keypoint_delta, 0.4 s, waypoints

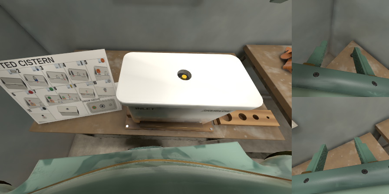R 410 132 469, 25 57 79, 96 -1 -29, 60. L -530 134 374, -43 57 70, 85 0 52, 56. Base. Camera 504, 0 88 47, 100 0 0

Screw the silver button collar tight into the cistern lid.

R500500500 L500500500 B499531422
